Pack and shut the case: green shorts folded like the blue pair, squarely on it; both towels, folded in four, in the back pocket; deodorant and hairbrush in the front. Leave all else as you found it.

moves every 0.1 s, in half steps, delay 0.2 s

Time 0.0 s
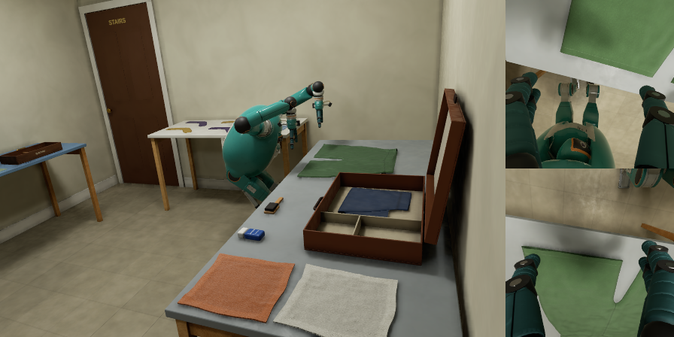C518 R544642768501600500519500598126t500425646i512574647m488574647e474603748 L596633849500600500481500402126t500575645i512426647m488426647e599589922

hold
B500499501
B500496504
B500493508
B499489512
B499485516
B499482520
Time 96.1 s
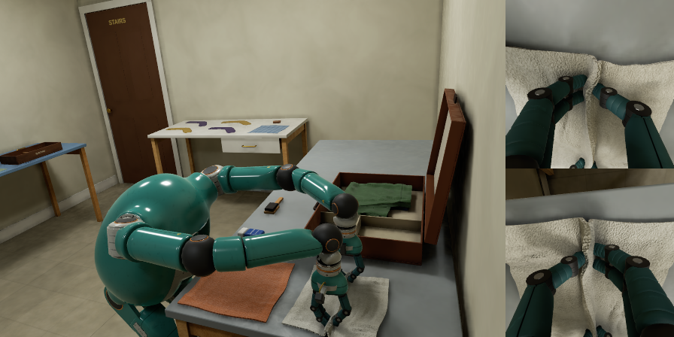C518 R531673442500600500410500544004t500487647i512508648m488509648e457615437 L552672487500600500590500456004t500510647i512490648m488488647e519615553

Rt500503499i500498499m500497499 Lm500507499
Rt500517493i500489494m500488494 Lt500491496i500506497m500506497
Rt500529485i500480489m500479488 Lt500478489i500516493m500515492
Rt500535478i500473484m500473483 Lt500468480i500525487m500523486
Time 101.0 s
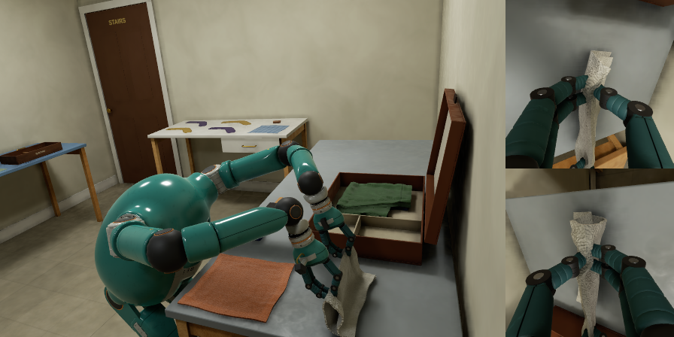C518 R531655446537592484416540536000t500489645i512504646m488504646e441603425 L551654491536592484584460464000t500510645i512494646m488495645e523599574

R469524511500500496500 L470524514499500497500
R471524512499500497500 L473526513497500497500
R474524511497500497500 L473524513
R475522509497500497500 L474520511499500497500
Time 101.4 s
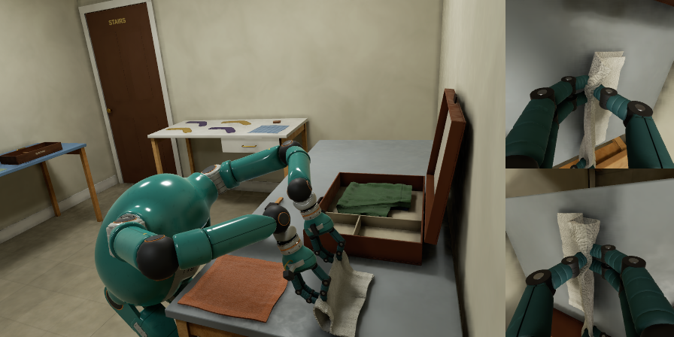C518 R525660448539590483417543536000t500489645i512504646m488504646e437604422 L544659493539590483583457464000t500510645i512494646m488495645e524600577

R475520509500500496500 L476518511500500496500
R476520510500500496500 L476520511498500495500
R476520510499500497500 L476520511
R476518510499500497500 L477520512499500497500
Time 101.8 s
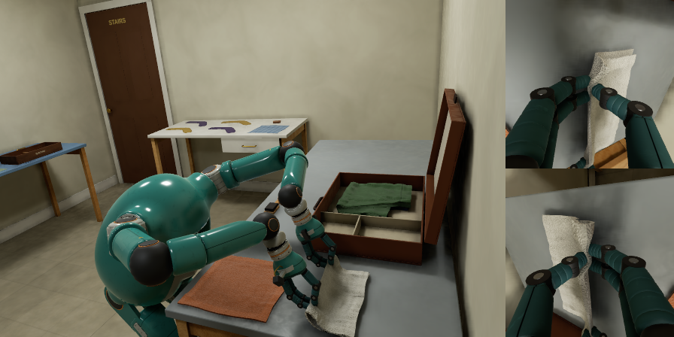C518 R519665450542589482418546535000t500489645i512504646m488504646e433606419 L539663496542589482582455464000t500510645i512494646m488495645e525601579

R475516509499500497500e491500496 L477518512
R475514509e489496495 L476514510
R476510510 L476512510e498494499
R479510509 L478510510
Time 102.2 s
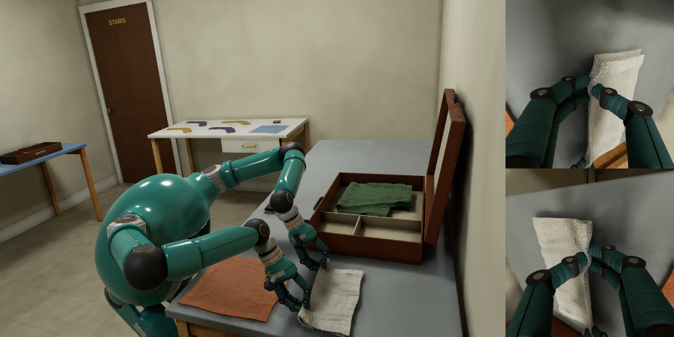C518 R514669453544588481419548535000t500489645i512504646m488504646e431607418 L534668498544588481580452465000t500510645i512494646m488495645e525602580

R485508505 L486504507
L497502503
hold
hold
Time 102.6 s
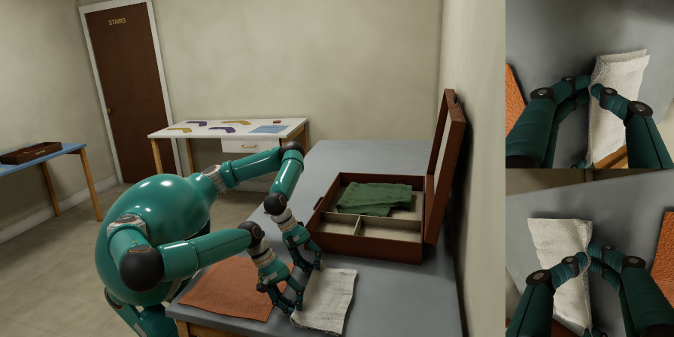C518 R510671455544588481419548535000t500489645i512504646m488504646e429607417 L530670500544588481580452465000t500510645i512494646m488495645e525601580

R501498498t500532479m500475485 Li500524487m500523487
R500496500t500521487i500487491m500486491 L499498502t500479487i500513492m500512492
R500496500t500498498i500509499m500509499 L499496502t500503497i500492499m500491499
R498496499t500481500i500525500m500524500 Lt500520500i500477501m500476501
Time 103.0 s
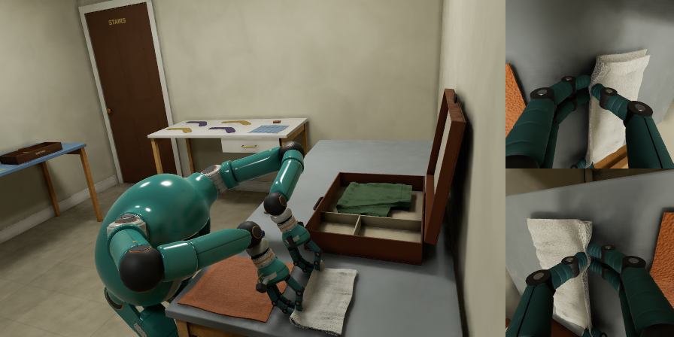C518 R510671455544588481419548535000t500489645i512504646m488504646e429607417 L530670500544588481581452465000t500510645i512494646m488495645e525601580

Rt500477501i500527501m500526501 L500496500t500523501i500476501m500475502
R499496502 L498496499t500519502
R499496502t500492500i500508500m500508500 L498496499t500508500i500493500m500492500
R500496500t500498500 L498496499t500502500m500498500
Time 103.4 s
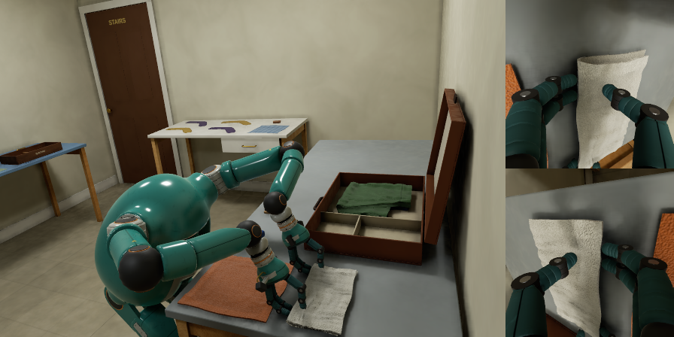C518 R510670454544588481419548535039t500471645i512527646m488527647e429607417 L530669500544588481581452465039t500528645i512473646m488473646e525601580

R500496500 L500496500
Rt500501500 L500496500
R499496502 L500496500
R499494502 L500494500
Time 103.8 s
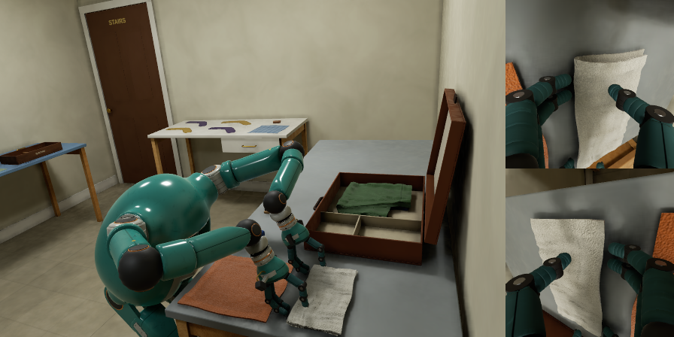C518 R509669454544588481419548535047t500467645i512531646m488531647e429606417 L529668500544588481581452465047t500533645i512469646m488469646e525601580

R497486501501500503500 L497486501501500503500
R497476501502500505500 L497476501502500505500
R497470501501500507500 L497470501502500505500
R497470501501500507500 L497470501504500506500
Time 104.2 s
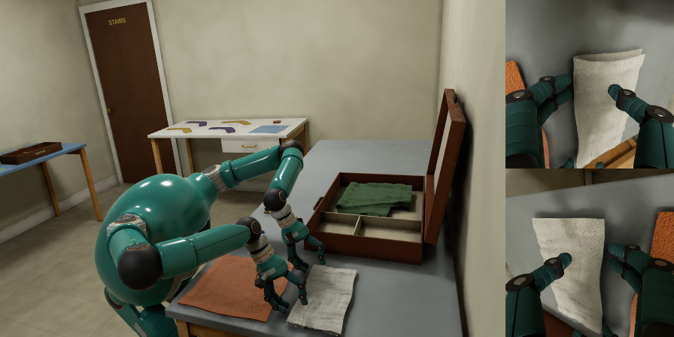C518 R509667455543588482419547535046t500468645i512531646m488531647e428605417 L529666500543589481581453465047t500533645i512469646m488469646e525600581

R497470501504500506500 L497470501503498508500
R497472501504500506500 L497470501502500505500
R497482501 L497482501501500503500
R499494502499500502500
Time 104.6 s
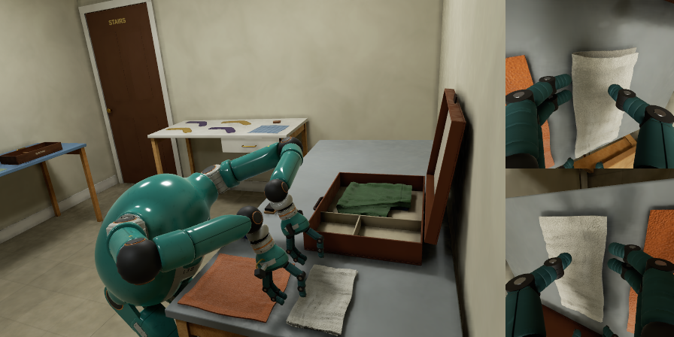C518 R508660455539591484417542536046t500468645i512531646m488531647e428603418 L528659500538591484584458464047t500533645i512469646m488469646e524597582

L500500500
hold
R498500499 L501500498500502500500
R486496503501500503500 L502498490504514502500
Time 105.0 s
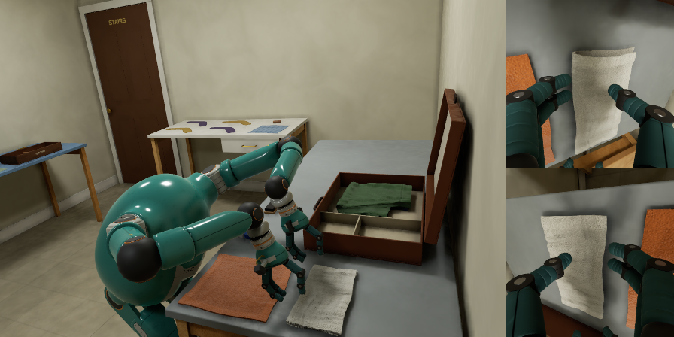C518 R508659455537591484416541536046t500468645i512531646m488531647e428602418 L528658501538591484584459464047t500533645i512469646m488469646e524596582

R472492504503500508500 L503496484507528503500
R465488505503500508500 L502496479509534504500
R465488505503500508500e484486497 L502496479509534504500
R465490505504500510500 L503496477509534504500
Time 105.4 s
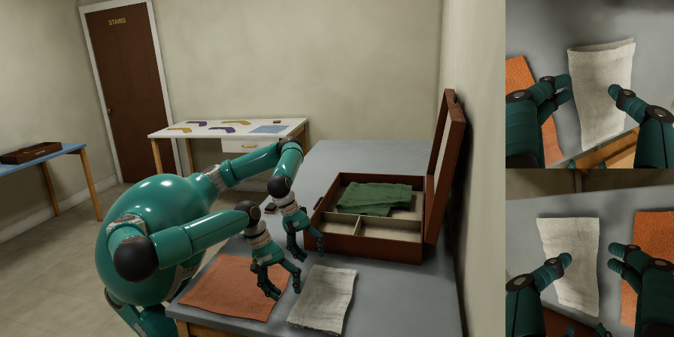C518 R504658456534593485415537537046t500468645i512531646m488531647e427601417 L528657498534592482578462451047t500533645i512469646m488469646e524597581

R466490508504500510500 L503494477509534504500
R467490506503500508500 L502494479509534504500
R467490506503500508500 L504494480509534504500
R467490506504500510500 L505496478509534504500
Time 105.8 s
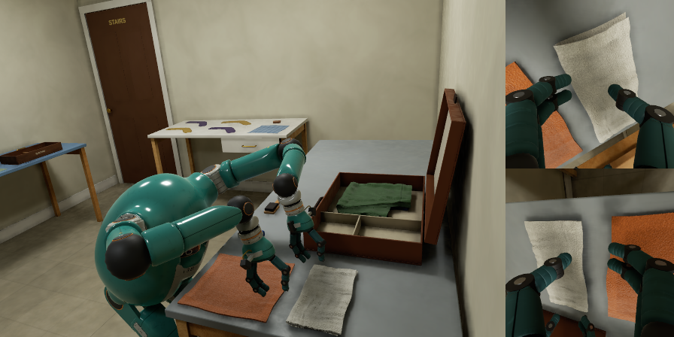C518 R497655458528595488413531538046t500468645i512531646m488531647e423599417 L529656493526595481564469430047t500533645i512469646m488469646e524598578

R465490505504500510500 L503496477509534504500e495500476
R465490505503500508500 L503496477509534504500
R466488508503500508500 L503494477510534502500
R467488506502500510500 L503494477510534502500
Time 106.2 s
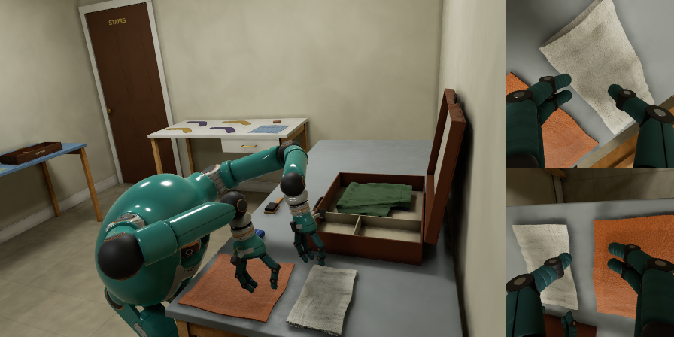C518 R489653459522597491411524538046t500468645i512531646m488531647e420598416 L529655489518597483545476414047t500533645i512469646m488469646e523599574

R467490506502500510500 L502494479509534504500
R465490505505500509500 L502496479507534503500
R467490506505500509500 L503496477507534503500
R467490506502500510500e485486500 L505496478509534504500
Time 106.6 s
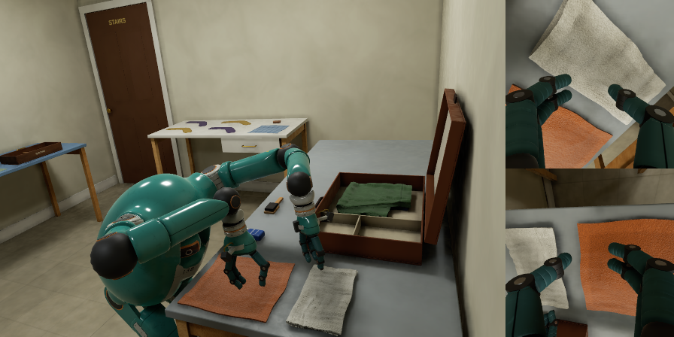C518 R481651460516598493409517539046t500468645i512531646m488531647e417597415 L529654484512598486522484404047t500533645i512469646m488469646e522600567

R467490506502500510500e485488500 L503496477509534504500
R466490508503500508500 L503494477509534504500
R465490505505500509500 L503494477510534502500
R465488505504500510500 L503494477510534502500
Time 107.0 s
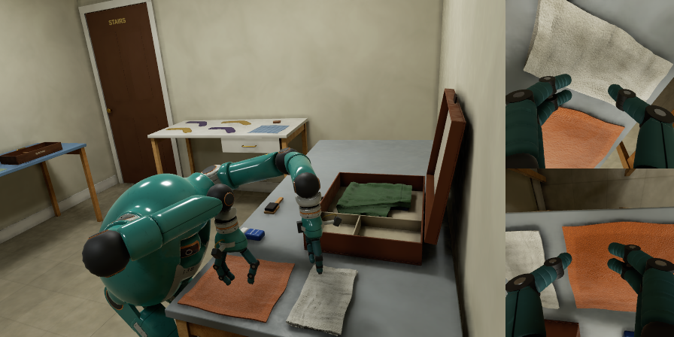C518 R474648462509599496409510539046t500468645i512531646m488531647e413595415 L530653479506599490497491401047t500533645i512469646m488469646e520602560

R465490505502500510500 L503496477509534504500
R467490506503500508500 L503496477509534504500
R469490507503500508500 L502496479508532501500
R481494505502500505500 L502496486504520500500
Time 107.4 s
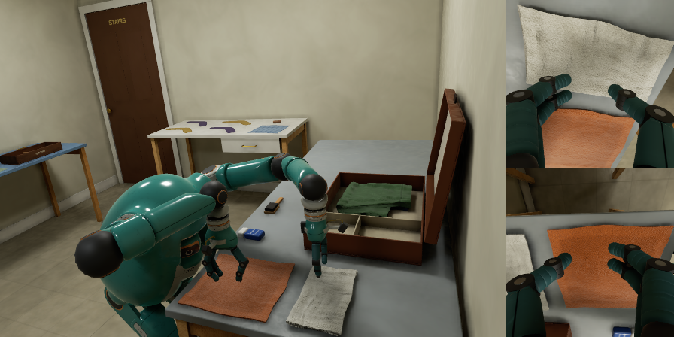C518 R466646463503600498408504539046t500468645i512531646m488531647e410594414 L530652475501600497472497404047t500533645i512469646m488469646e515603550

hold
R500500500 L500500500500500500500
hold
L500502500
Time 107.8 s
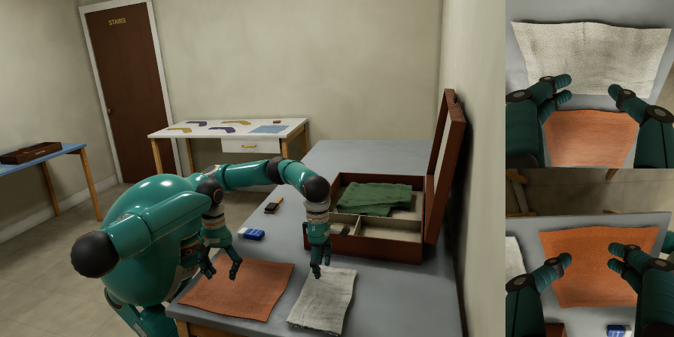C518 R463645464500600500408500539046t500468645i512531646m488531647e408594414 L531651472500600500460500408047t500533645i512469646m488469646e511604544

L503518499
L505538498
L506546496
L506548496
L504546495
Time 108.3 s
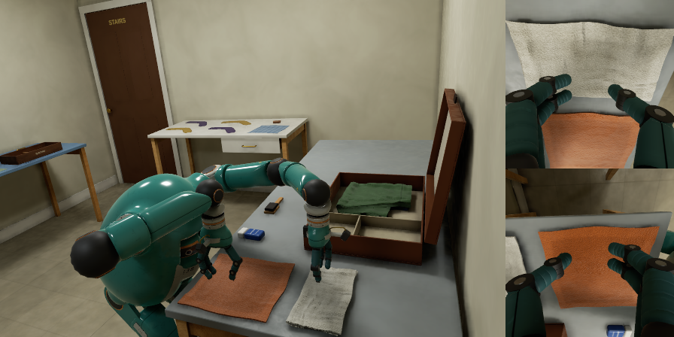C518 R463645464500600500408500539046t500468645i512531646m488531647e408594414 L531655472500600500461500408047t500533645i512469646m488469646e511606544

L504544495500498500500
L503534497
L502526501
L500518500
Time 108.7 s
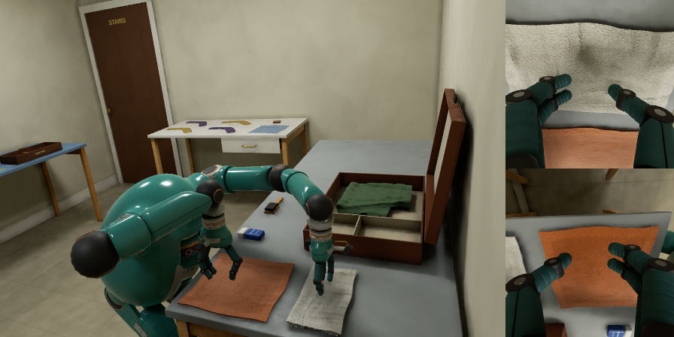C518 R463645464500600500408500539046t500468645i512531646m488531647e408594414 L532665471500600500461500408047t500533645i512469646m488469646e512611543

L500518500
L500516500
L500512500
L500508500
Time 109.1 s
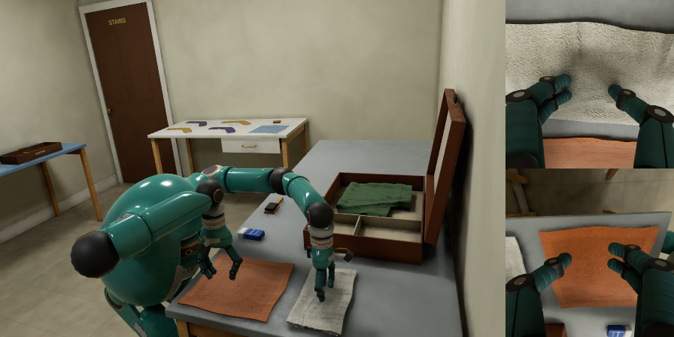C518 R463645464500600500408500539046t500468645i512531646m488531647e408594414 L532670471500600500462500408047t500533645i512469646m488469646e513614543

L500510500
Lt500499500
L500508500t500499501
Li500500501m500500501
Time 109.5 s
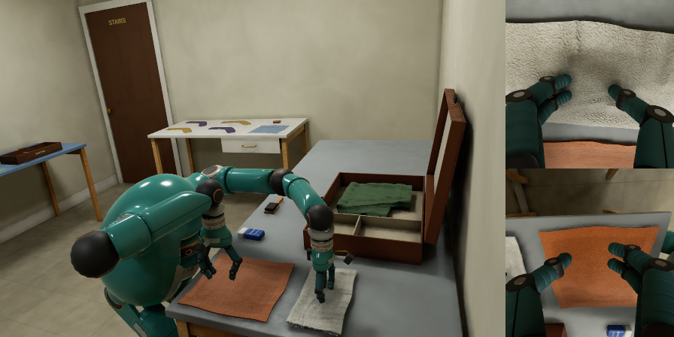C518 R463645464500600500408500539046t500468645i512531646m488531647e408594414 L532672471500600500462500408047t500533645i512469646m488469646e513614543

hold
Lt500495500i500504501m500504501
Lt500494500i500505500m500505500
Lt500494500i500506500m500505500
Lt500494500i500506500m500506500
Lt500494500i500506500m500505500
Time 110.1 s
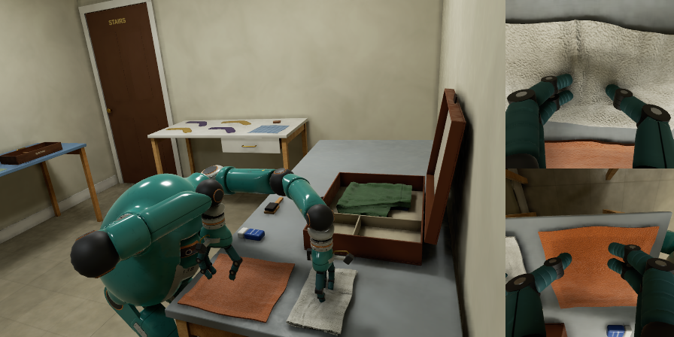C518 R463645464500600500408500539046t500468645i512531646m488531647e408594414 L532671471501600500462500408040t500529646i512471647m488471647e513614543

Lt500494500i500506500m500505500
Lt500494500i500506500m500505500
Lt500494500i500506500m500505500
Lt500494500i500505500m500505500
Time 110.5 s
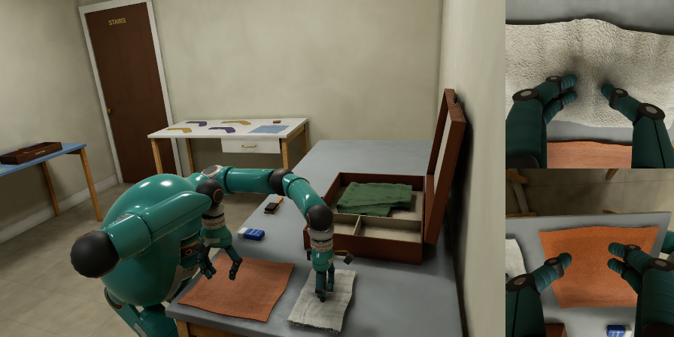C518 R463645464500600500408500539046t500468645i512531646m488531647e408594414 L532671471501600500462500408029t500523646i512477647m488477647e513614543

Lt500494499i500505500m500505500
Lt500494499i500505500m500505500
Lt500494499i500505500m500505500
Lt500495500i500505500m500504500
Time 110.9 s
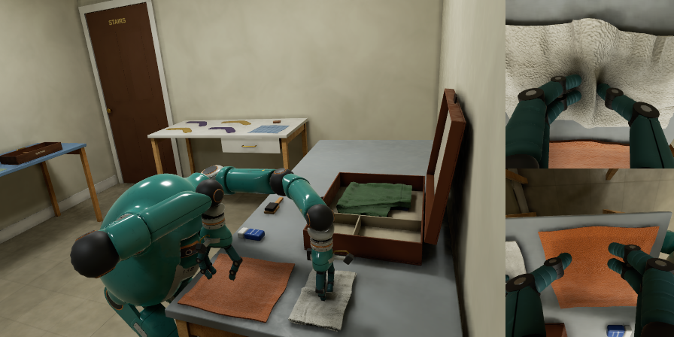C518 R463645464500600500408500539046t500468645i512531646m488531647e408594414 L532671471501600500462500408018t500517646i512482647m488482646e513614543

Lt500497500i500505500m500505500
Lt500500499i500506500m500505500
Lt500500499m500505500
Li500507499m500506499
Lt500499500i500502500m500506500
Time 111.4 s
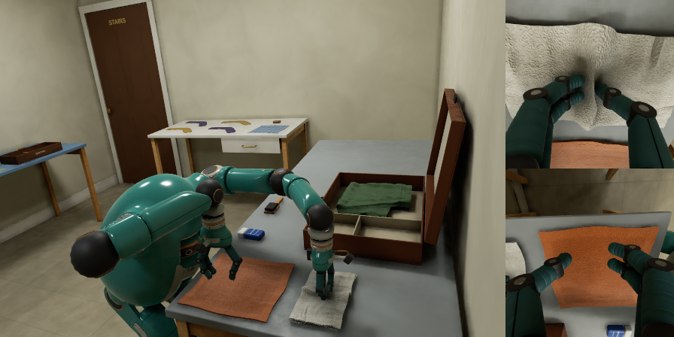C518 R463645464500600500408500539046t500468645i512531646m488531647e408594414 L532671471501600500462500408013t500516646i512486647m488486647e513614543

Lt500499500m500506500
Li500502499m500501499
Lt500486494i500512495m500511495
Lt500474487i500521490m500520490
Lt500467480i500527486m500527486
hold
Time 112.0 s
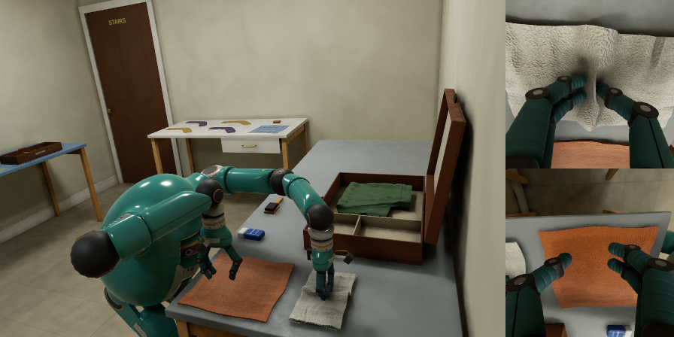C518 R463645464500600500408500539046t500468645i512531646m488531647e408594414 L533671471501600500462500408010t500516645i512489647m488489647e513614543

hold
Lm500524487
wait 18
L500488500
L499470502
L499456502t500471482
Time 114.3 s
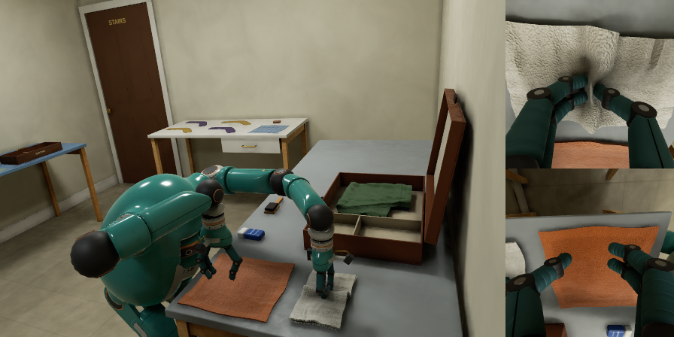C518 R463645464500600500408500539046t500468645i512531646m488531647e408594414 L533671471501600500462500408004t500512644i512490646m488491646e513614543

L498452504
L501452503
L500454504
L501452509499498497500
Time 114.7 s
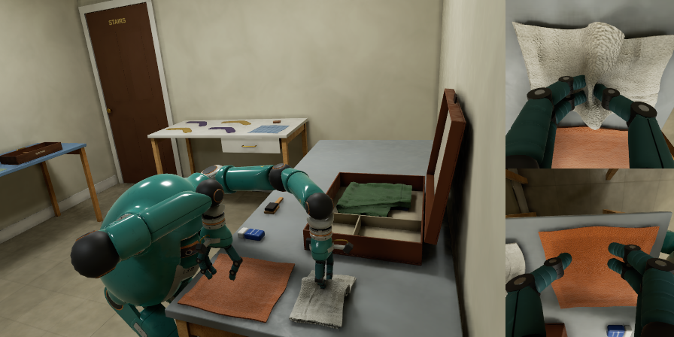C518 R463645464500600500408500539046t500468645i512531646m488531647e408594414 L532662472500600500461500408004t500512644i512491646m488492646e512610544

L501452513498496495500
L503452514498494495500
L501452513498494495500
L500452515496494494500
